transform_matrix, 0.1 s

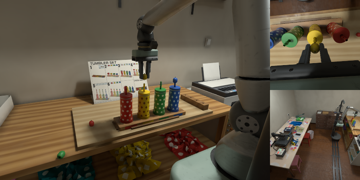R 457 115 252, -1 0 -100, 0 100 0, 23. Base. Camera -148 447 419, 86 -40 -33, -42 -91 1
matrix: -1.000 0.004 -0.006 0.457 0.004 1.000 -0.003 0.115 0.006 -0.003 -1.000 0.252; gripper: 0.023
base: 0.000 0.000 0.000

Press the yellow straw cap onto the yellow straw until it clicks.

matrix: -1.000 0.004 -0.006 0.457 0.004 1.000 -0.003 0.115 0.006 -0.003 -1.000 0.236; gripper: 0.000
